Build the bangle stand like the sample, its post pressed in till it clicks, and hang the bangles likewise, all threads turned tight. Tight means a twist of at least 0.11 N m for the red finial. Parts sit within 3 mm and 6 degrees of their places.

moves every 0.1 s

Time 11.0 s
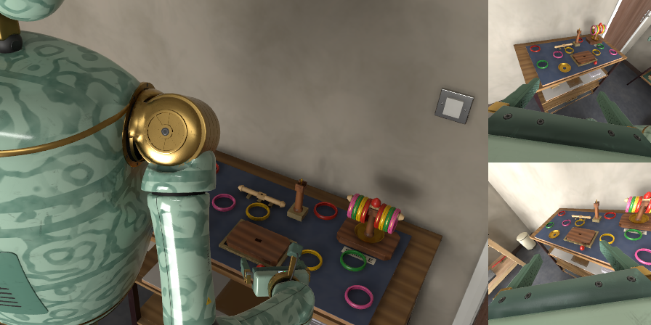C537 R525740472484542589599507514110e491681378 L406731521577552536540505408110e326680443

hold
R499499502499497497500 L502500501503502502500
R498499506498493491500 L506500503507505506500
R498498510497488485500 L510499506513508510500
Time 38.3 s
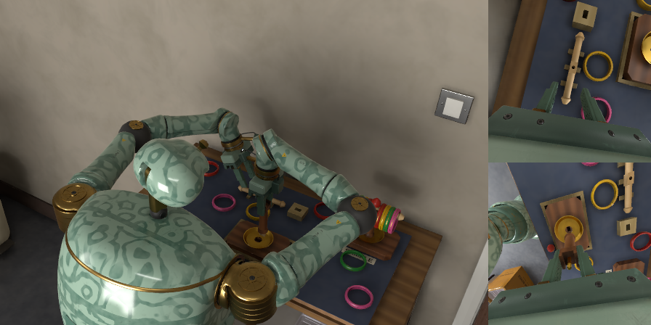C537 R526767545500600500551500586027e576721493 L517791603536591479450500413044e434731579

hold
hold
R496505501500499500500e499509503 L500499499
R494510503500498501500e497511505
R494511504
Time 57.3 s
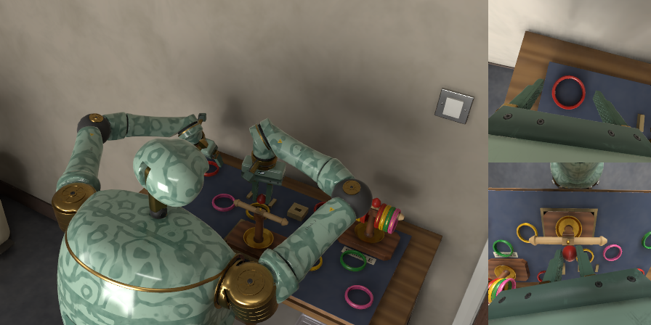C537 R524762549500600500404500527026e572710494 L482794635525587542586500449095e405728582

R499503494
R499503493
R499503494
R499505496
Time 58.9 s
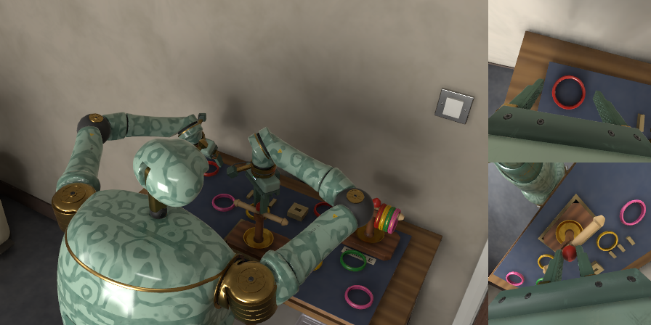C537 R523767546500600500464500593026e574716494 L482794635525587542586500449095e405728582

R500501499500557500500
R500501499500557500500
R500501499500557500500
R500501499500557500500e500515503
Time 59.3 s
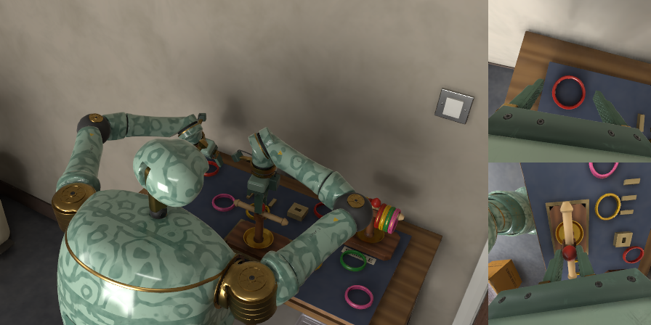C537 R523767547500600501545499589026e574721495 L482794635525587542586500449095e405728582

R500501499499557500500
R500501499499557500500
R500501499500556500500
R500501499500556500500e498517503
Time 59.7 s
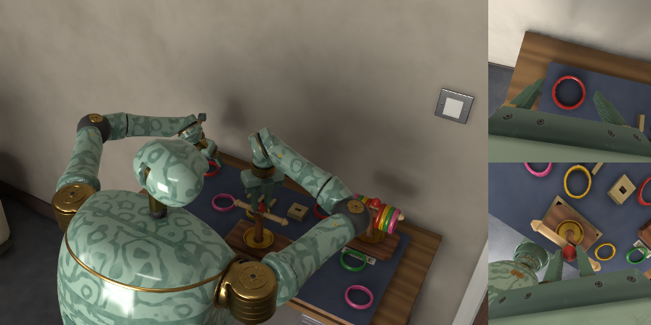C537 R523767547500600500596500527026e574726496 L482794635525587542586500449095e405728582

R500501499500557500500
R500501499500557500500
R500501499500557500500e499506501
R500501499499557500500e500501500
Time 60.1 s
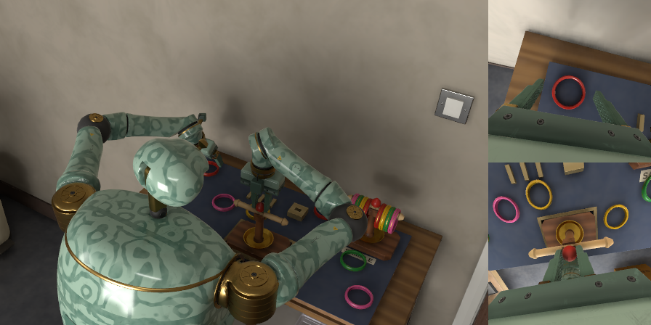C537 R523767547500600500585500447026e573731497 L482794635525587542586500449095e405728582

R500501499500557500500e500499500
R500501499500557500500
R500501499500556500500e500503500
R499501499500556500500e501499499
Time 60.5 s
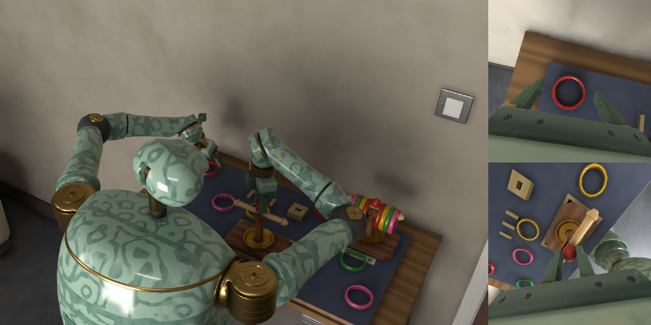C537 R523767547500600500517500402026e573732497 L482794635525587542586500449095e405728582

R499501499500557500500e501499499
R500501499500556500500e500502500
R500501499500550500500e500501500
R500501499500540500500
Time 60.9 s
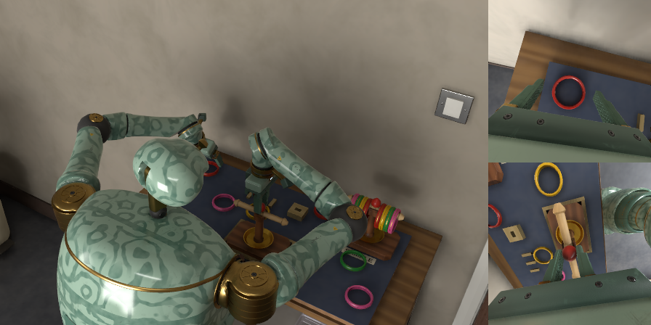C537 R523767546500600500444501417026e573731497 L482794635525587542586500449095e405728582

R500501499500524500500
hold
hold
hold
R500500499
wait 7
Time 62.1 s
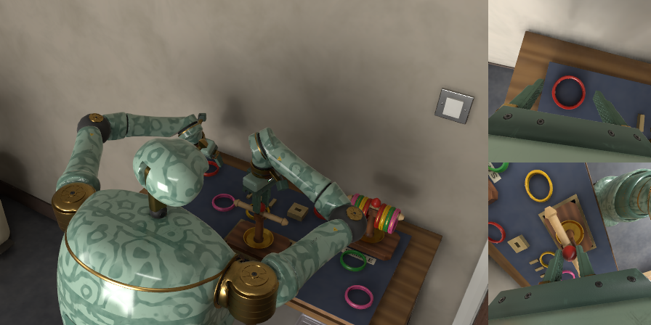C537 R523767546500600500433501425026e573732497 L482794635525587542586500449095e405728582

R500500499500484500512
R500501499500466500500
R499501500500453500500
R499500500500446500500
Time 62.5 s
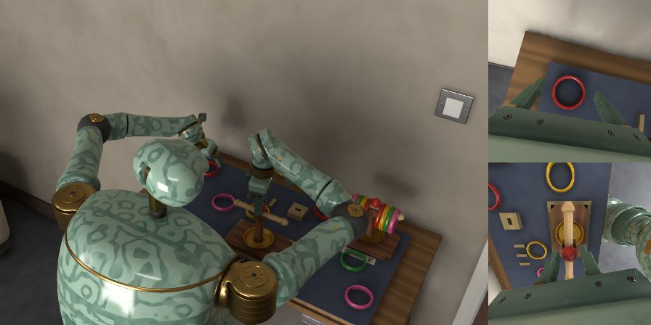C537 R523767547500600500481500402038e573729497 L482794635525587542586500449095e405728582

R500499500500443500500
R500499499500443500500
R500499499500442500500
R500499499500442500500
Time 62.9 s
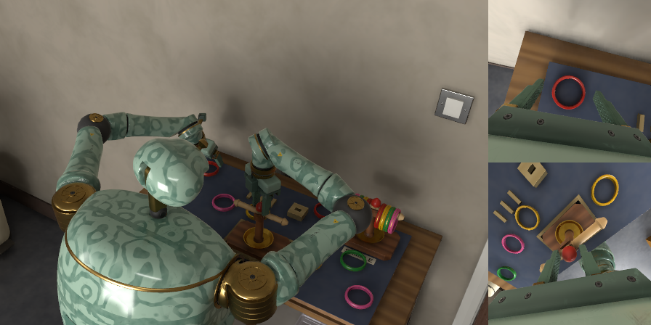C537 R523767546500600500562500421038e574723495 L482794635525587542586500449095e405728582

R500499500500442501500e500490498
R499499500500443501500
R499499499500443500500
R500499499501442500500
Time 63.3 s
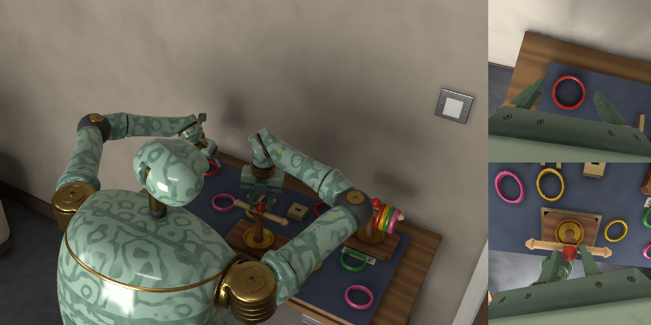C537 R523767546500600500600500495038e574718495 L482794635525587542586500449095e405728582

R500499499501442500500
R500500500500442500500
R500500500500442500500
R499499500500442500500
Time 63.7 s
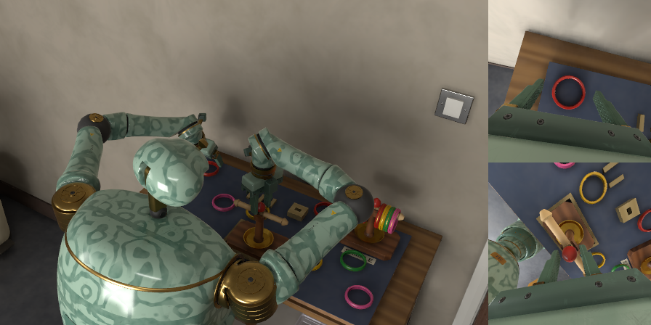C537 R523767546500600500569500573038e573713494 L482794635525587542586500449095e405728582

R500499499500443500500
R500499499500442500500
R500499499500442501500e499495499
R499500499500442501500
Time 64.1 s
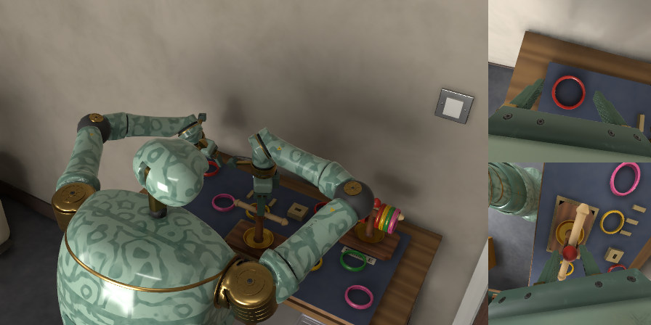C537 R523767546500600500490500599038e573710493 L482794635525587542586500449095e405728582

R500499500501442500500
R500499500501442500500
R499500499500442500500
R499499500500443500500
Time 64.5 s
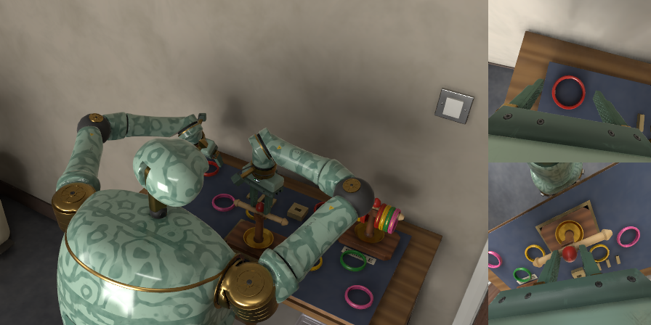C537 R523767546500600500418500557038e572707492 L482794635525587542586500449095e405728582

R500499500500449500500
R500499499500459500500
R500500499500476499500
hold
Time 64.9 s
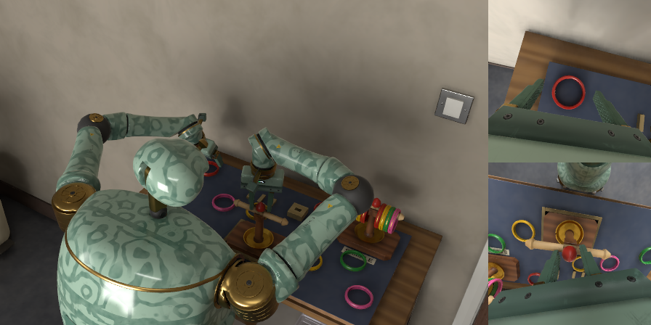C537 R523767546500600500401500511038e571705492 L482794635525587542586500449095e405728582

R500499500500499500500
hold
hold
R500500499500517500485
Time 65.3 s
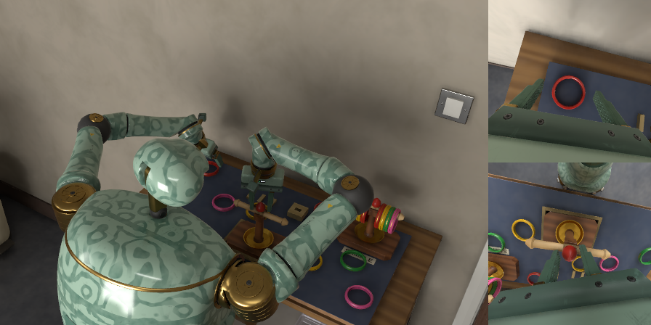C537 R523767547500600500401500514032e571705492 L482794635525587542586500449095e405728582

R499500499500535500500
R499500499500547500500
R500500499500554500500
R500500499500557500496e502510502
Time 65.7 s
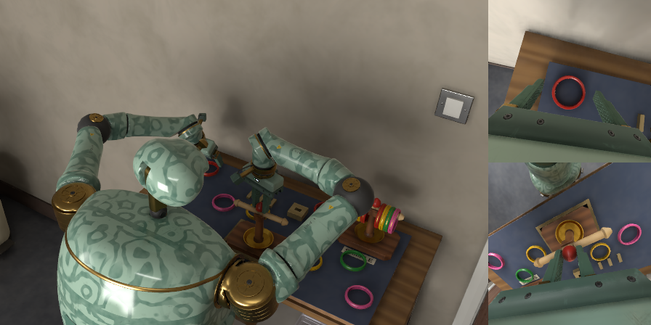C537 R523767546500600500435500576026e572707492 L482794635525587542586500449095e405728582

R499500499500558500500
R499500499500558500500
R499500499500558500500
R500500499500558500500
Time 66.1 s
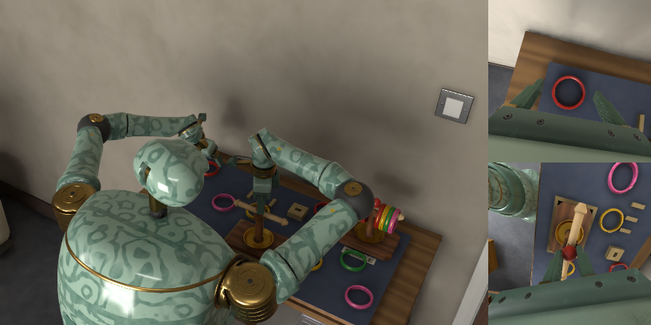C537 R523767546500600500515500599026e573710493 L482794635525587542586500449095e405728582

R500500499500558501500
R499500499500558501500
R499500499500558500500
R500500499499558500500
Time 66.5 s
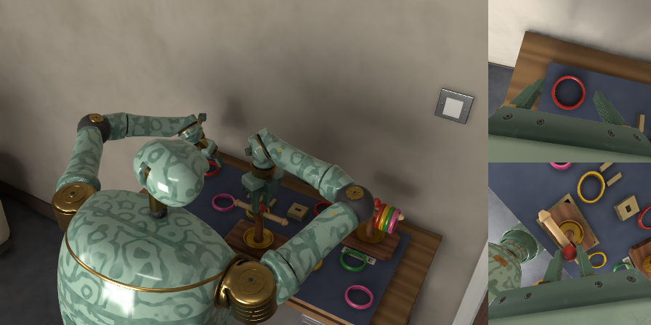C537 R523767546500600501585500553026e574713493 L482794635525587542586500449095e405728582

R500500499499558500500e501513503
R500500499500558500500
R500500499500558500500
R500500499500558500500
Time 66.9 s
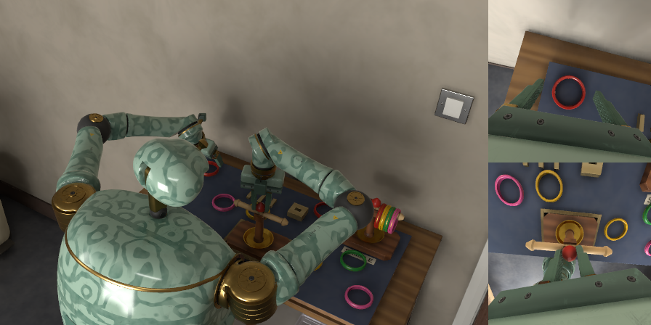C537 R523767546500600500595500470026e574718494 L482794635525587542586500449095e405728582

R500501500500558500500
R500501499500558500500
R500501499500558500500
R500501499499557500500
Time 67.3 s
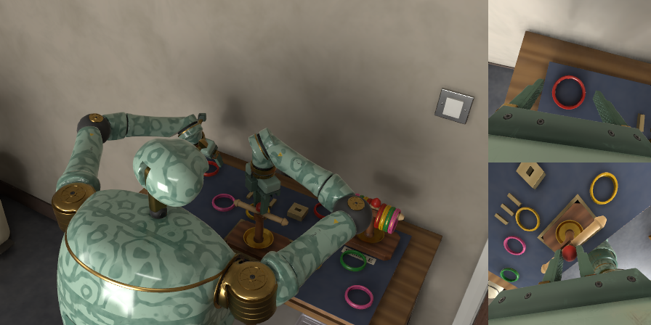C537 R523767546500600500540500408026e574723495 L482794635525587542586500449095e405728582

R500501499499558500500e498516504
R500501499500558500500
R500501499500556500500
R500501499500550500500
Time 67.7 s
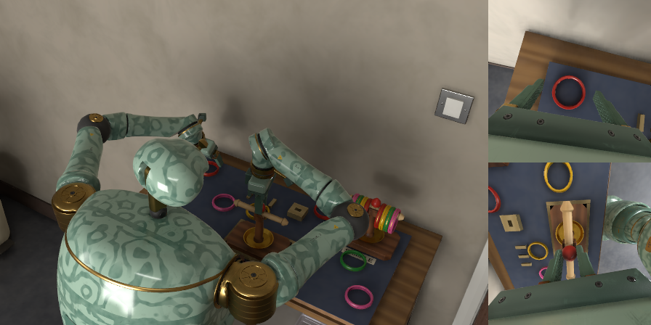C537 R523767547500600501458500409026e574729496 L482794635525587542586500449095e405728582

R500501499499542500500
R500501499499525500500
hold
hold
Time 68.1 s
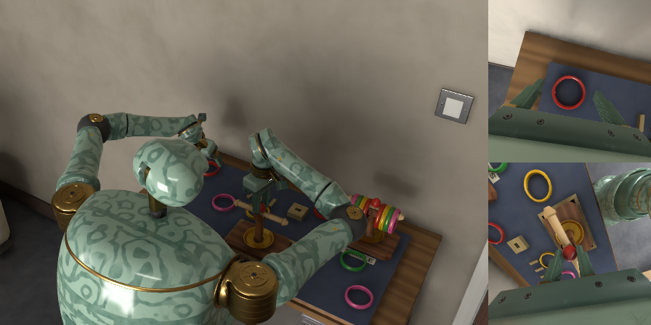C537 R523767547500600500433500426026e573732497 L482794635525587542586500449095e405728582

hold
R500500499500500500500
hold
hold
hold
R500499499500500500500
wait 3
R500500499500482500512
R500501499500464500500
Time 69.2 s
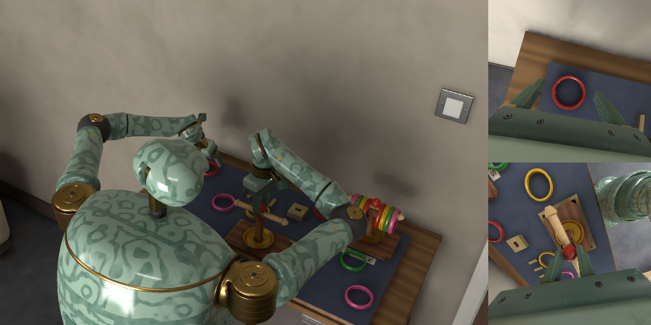C537 R523767547500600500440500420026e573731497 L482794635525587542586500449095e405728582

R500501499500452500500
R500499500500446500500
R500499500500444500500
R499499499500443500500
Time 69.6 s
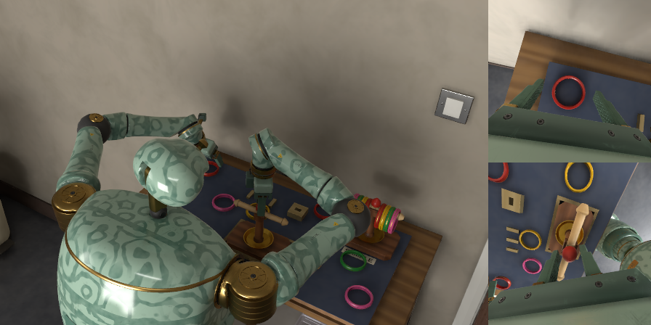C537 R523768547500600500512500401038e574725496 L482794635525587542586500449095e405728582

R499499499501442500500
R500499499501442500500
R500499500500442500500
R500499500500442500500
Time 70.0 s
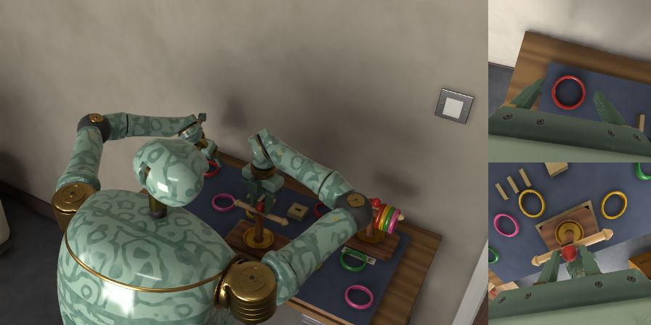C537 R523768546500600500584500445038e574719495 L482794635525587542586500449095e405728582

R500499500500442500500e500492498
R500499499500442500500
R499500499500443500500
R499500499500443501500
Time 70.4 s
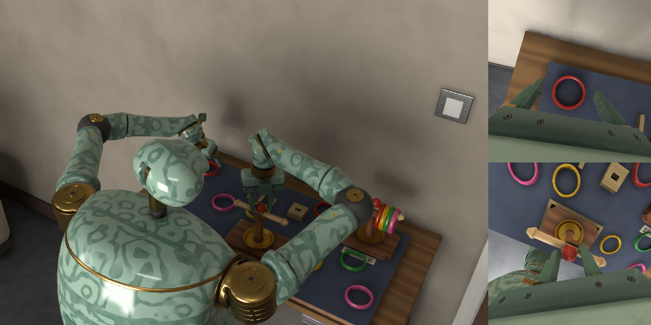C537 R523768546500600500596500527038e574715494 L482794635525587542586500449095e405728582

R500499500500442501500
R500499500501442500500
R500499500501442500500
R500500499500442500500
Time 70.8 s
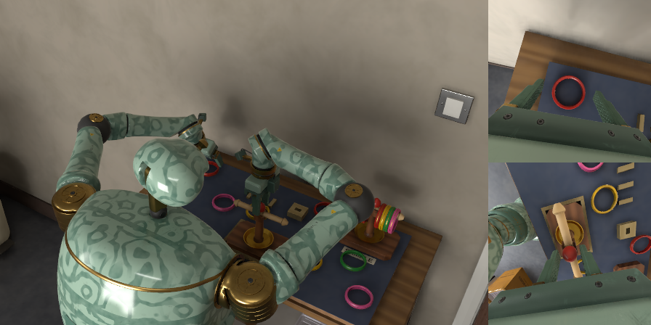C537 R523768546500600500542500591038e573711493 L482794635525587542586500449095e405728582

R500499500500443500500
R499499499500442500500
R499499499500442500500
R500500499500442500500
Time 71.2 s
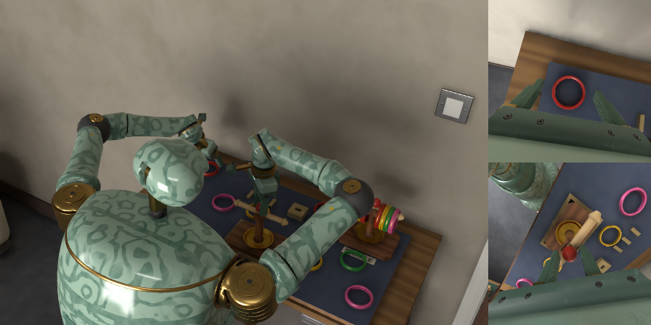C537 R523768546500600500459500591038e572708493 L482794635525587542586500449095e405728582

R500499500500442500500
R500499500500444500500
R499499499500450500500
R500500499500458500500
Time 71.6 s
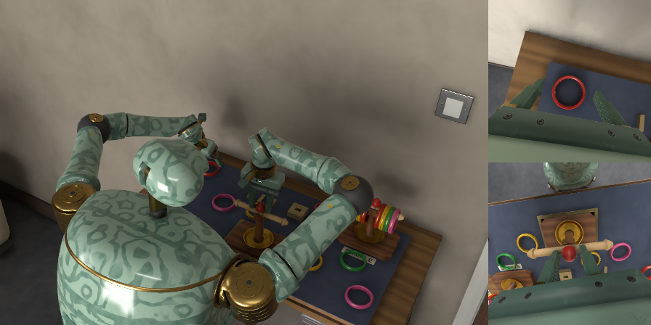C537 R523767546500600500405500533038e571705492 L482794635525587542586500449095e405728582

R500500500501475500500
hold
R500499499
hold
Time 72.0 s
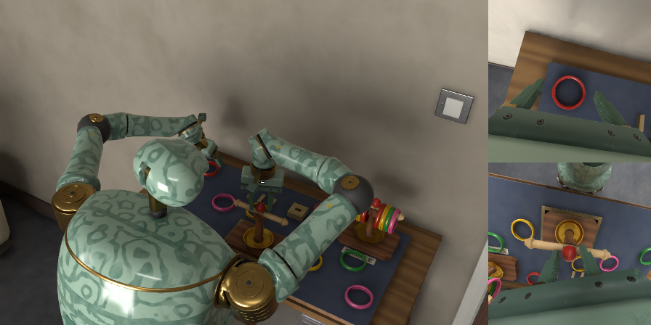C537 R523768547500600500401500511038e571705492 L482794635525587542586500449095e405728582

R500499499500503500484
R500500499499517500500
R499500499499533500500
R499500500500546500500
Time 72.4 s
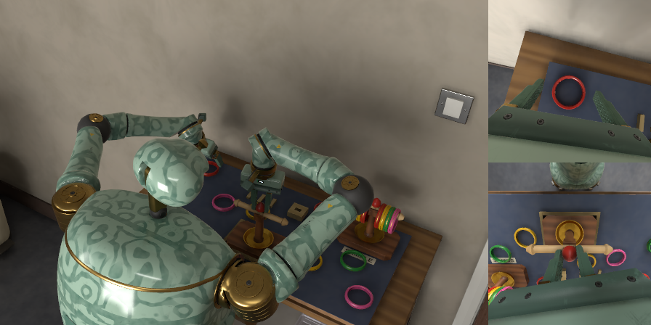C537 R523767546500600500406500535026e571705492 L482794635525587542586500449095e405728582

R500500500500554500500e503508502
R500500499500557500500
R500500499500558500500
R499500499500558500500
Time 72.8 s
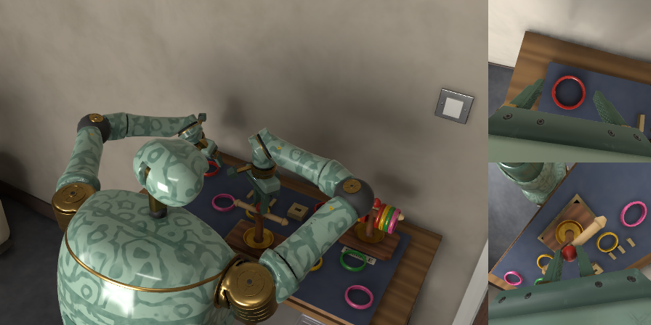C537 R523767546500600500462500593026e572708492 L482794635525587542586500449095e405728582

R499500499500558500500
R500500499500558500500
R500500499500558500500
R500500499500558500500e502511502
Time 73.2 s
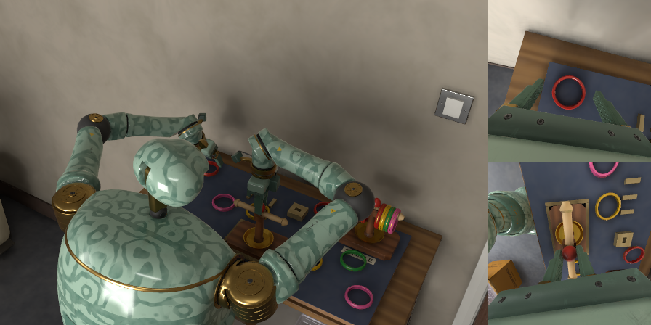C537 R523767546500600500546500589026e573711493 L482794635525587542586500449095e405728582

R500500499500558500500
R500500499500558501500
R499500499500558501500
R499500499499558500500
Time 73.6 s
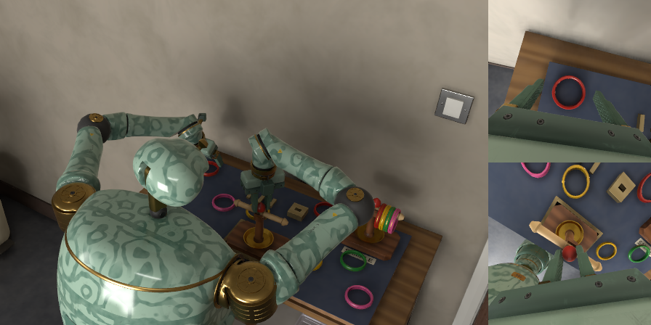C537 R523767546500600501597500524026e574715494 L482794635525587542586500449095e405728582

R500500499499558500500
R500500499500558500500
R500500499500558500500
R500500499500557500500e500514503
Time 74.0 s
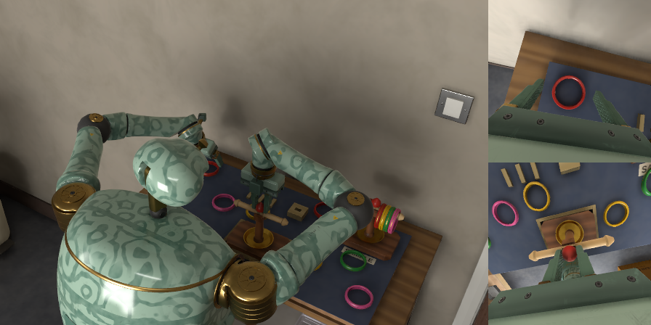C537 R523767546500600500581500442026e574719495 L482794635525587542586500449095e405728582

R499501499500558500500
R499501499500558500500
R499501499500558500500
R500501499500558500500
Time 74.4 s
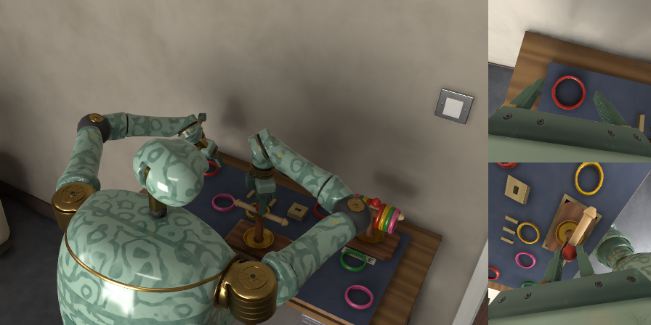C537 R523767546500600500509500400026e574725496 L482794635525587542586500449095e405728582

R500501499500557500500
R499501499500550501500
R499501499500541501500e498514503
R500501499499524500500
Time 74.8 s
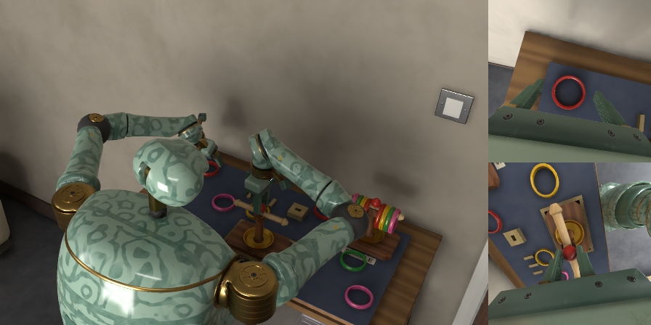C537 R523768547500600501439500421026e574730497 L483794635525587542586500449095e405728582

R500501499499509500500
hold
hold
R499501499500482500512
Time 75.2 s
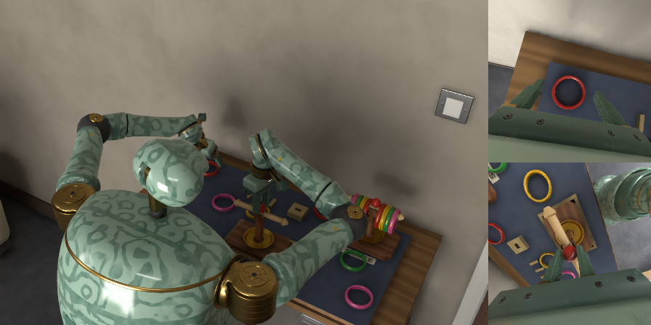C537 R523768547500600500432500426026e573731497 L482794635525587542586500449095e405728582

R499501499500464500500
R500500500500452500500
R500499500500446500500
R500499499500443500500
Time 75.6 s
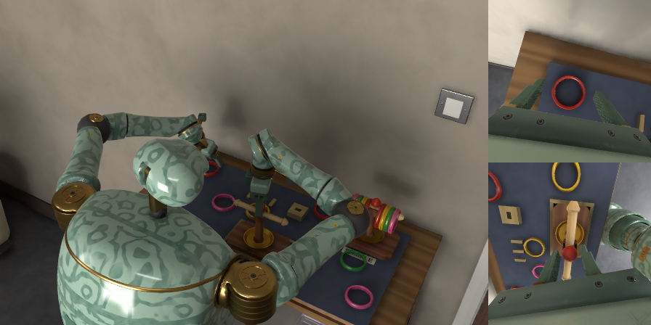C537 R523768547500600500491500400038e574726496 L482794635525587542586500449095e405728582

R500499499500442500500
R500499499500442500500
R499499500500442501500
R499499500500442501500e500492498
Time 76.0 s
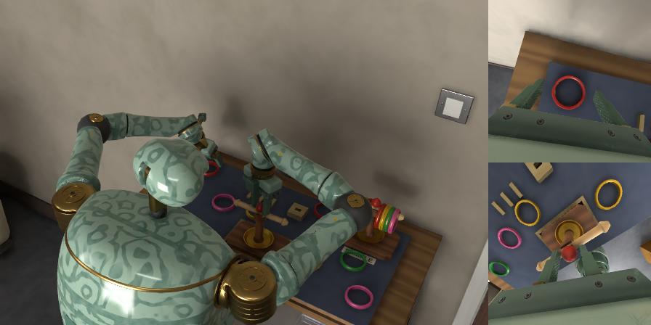C537 R523768546500600500570500428038e574720495 L482794635525587542586500449095e405728582

R500499499501442500500
R500499499501443500500
R500499499500443500500
R500499500500442500500
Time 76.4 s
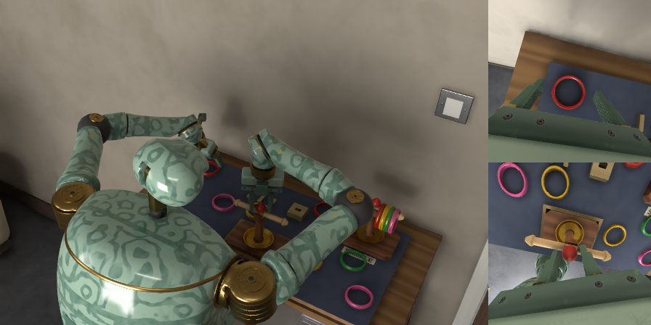C537 R523768546500600500600500506038e574716494 L482794635525587542586500449095e405728582

R500500500500442500500
R499499499500442500500
R499499499500442500500
R500499500500442501500
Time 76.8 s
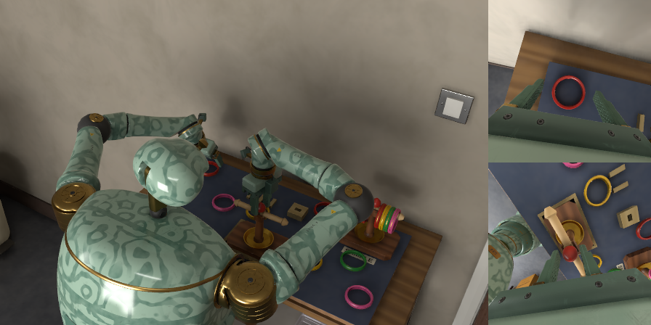C537 R523768546501600500561500580038e573712493 L482794635525587542586500449095e405728582

R500500500500442501500
R500500499501443500500
R499499499501443500500
R500499499500442500500
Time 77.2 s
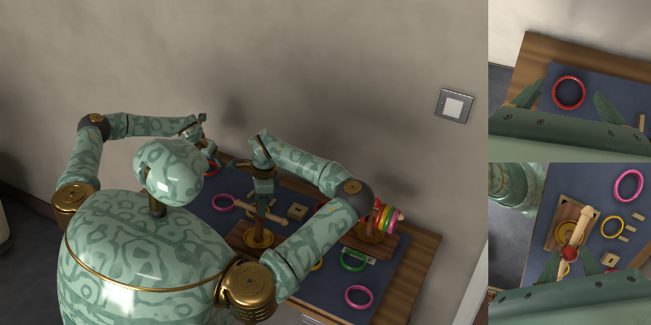C537 R523768546500600500479500598038e573708492 L482794635525587542586500449095e405728582

R500499500500442500500
R500499500500442500500
R500499500500443500500
R499500499500449500500
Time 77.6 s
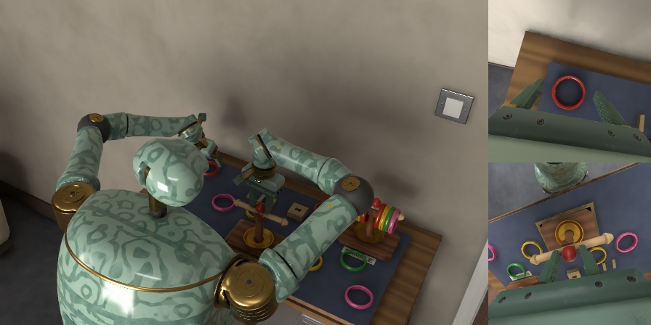C537 R523768546500600500412500548038e572706492 L482794635525587542586500449095e405728582

R500500499501459500500
R500499499500476500500
R500499499500492500500
hold
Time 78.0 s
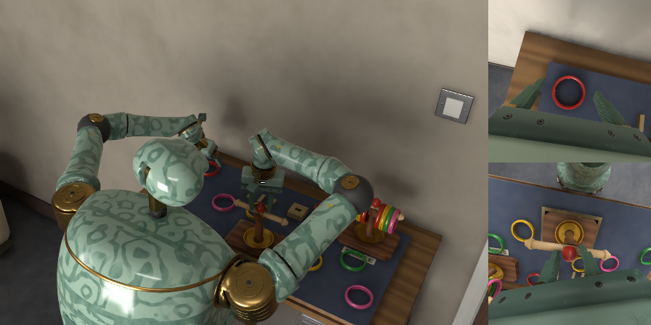C537 R523768546500600500401500511038e571705492 L482794635525587542586500449095e405728582

R500500500500500500500
hold
hold
R499499499500517500484
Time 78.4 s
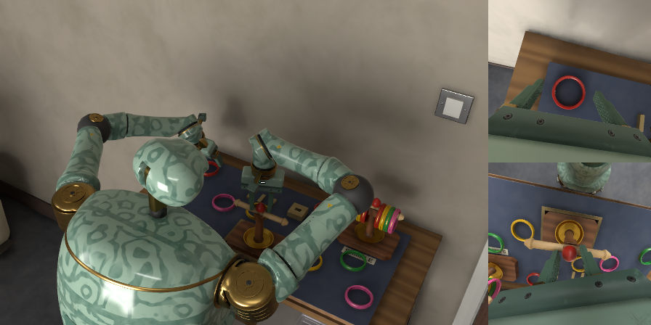C537 R523768547500600500401500511038e571705492 L482794635525587542586500449095e405728582

R499499499500535500500
R500500499500547500500e502506501
R500500499500554500500
R499500499499557500500
